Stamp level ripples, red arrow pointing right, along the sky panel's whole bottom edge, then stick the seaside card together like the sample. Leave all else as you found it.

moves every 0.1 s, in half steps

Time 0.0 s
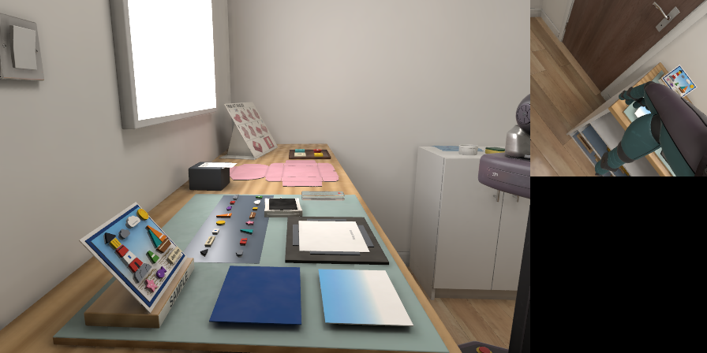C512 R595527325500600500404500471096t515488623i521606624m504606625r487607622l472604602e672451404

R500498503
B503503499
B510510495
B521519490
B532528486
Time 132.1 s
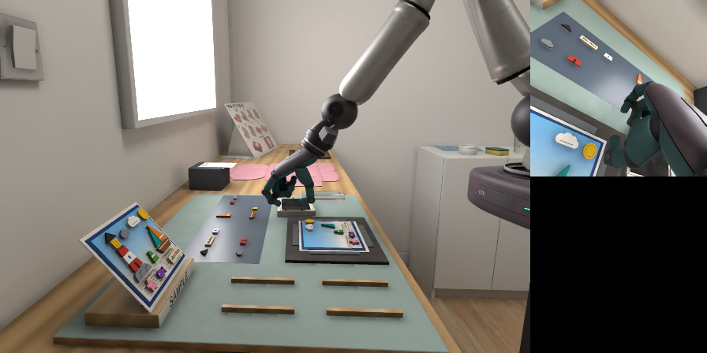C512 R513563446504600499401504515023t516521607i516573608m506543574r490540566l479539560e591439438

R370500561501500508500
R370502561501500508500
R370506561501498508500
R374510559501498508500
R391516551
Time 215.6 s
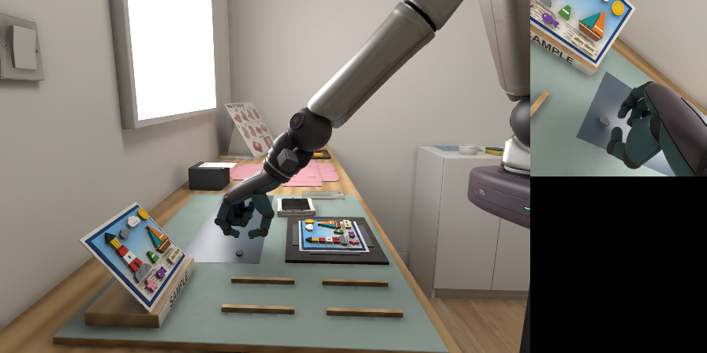C512 R489567409497600500401497516006t517532607i518562608m506543574r490540566l479539560e578453391

R502500501
R500502500
R493516492500504500500
R485528483500506500500
R485536483500506500500
R489532489
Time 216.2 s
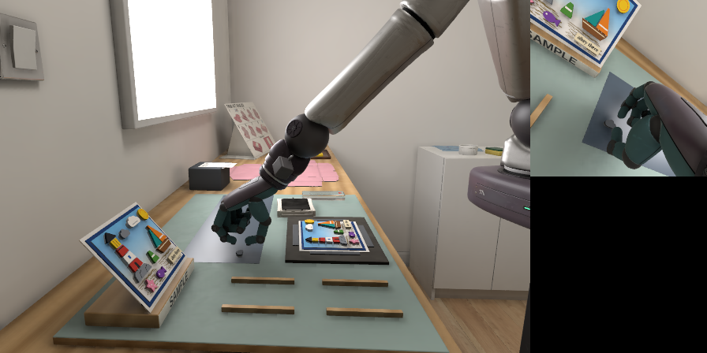C512 R487570407498600501402498518006t517532607i518562608m506543574r490540566l479539560e576457387

R497524495
R500516500
hold
hold
R502502501
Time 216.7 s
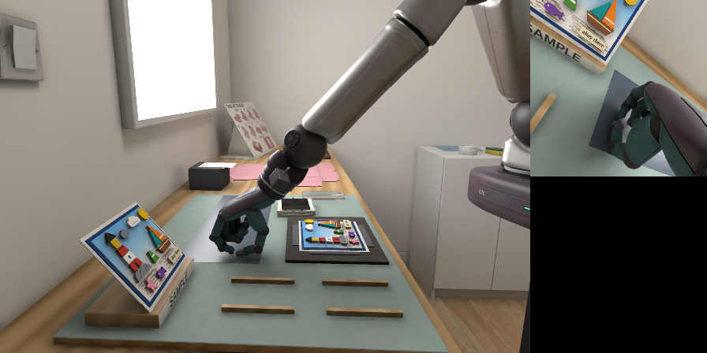C512 R487574406497600501402497519006t517532607i518562608m506543574r490540566l479539560e574458388

R502500501t500505500i500495500
hold
Ri500495500
Rt500498500i501495500
Rt500499498i500498498r500500499
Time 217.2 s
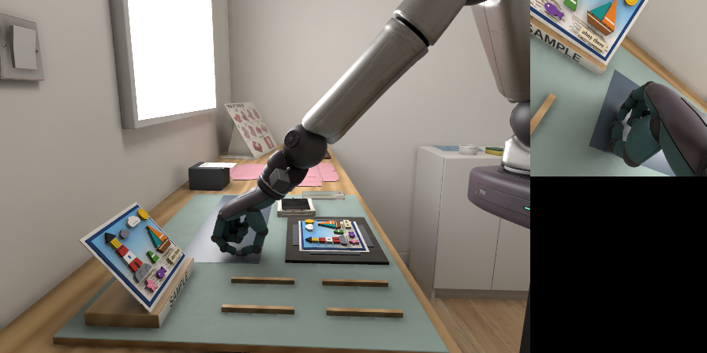C512 R486574406497600501402497519002t517534607i518558609m506543574r490540566l479539560e574458388

Rt501501498i501497498m500500497r500500497l500500498
hold
R502494501t500503499i500497499m500500497r500500497l501500497
R502490501i500497499m500500497r500500497
R502482501m500500497l501501498
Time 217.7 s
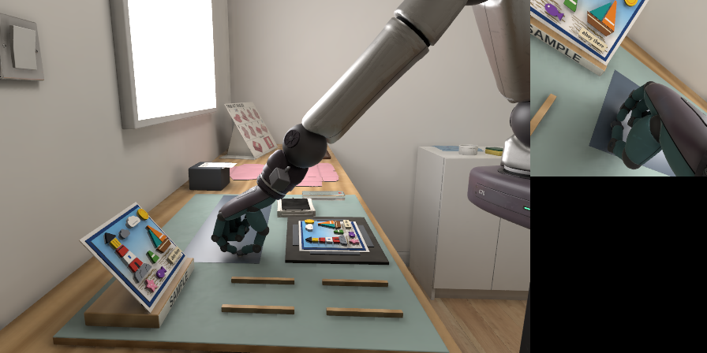C512 R487573406497600501402497519002t517534606i518557608m506543570r491540562l479539556e574458388

R505472504r499501498l500501498
R518460509
R538452517
R568454533
R595462544500498500500
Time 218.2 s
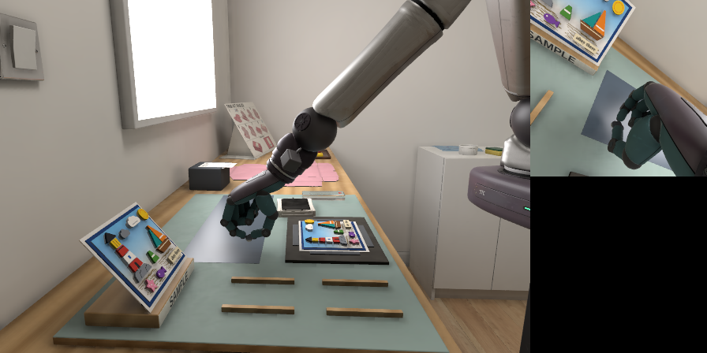C512 R493566409497600501402497519002t517534606i518557608m506543568r490541560l479540555e580453388

R612474552
R617484552500496500500e550424679
R617492549
R616506546500494500500
R606518543
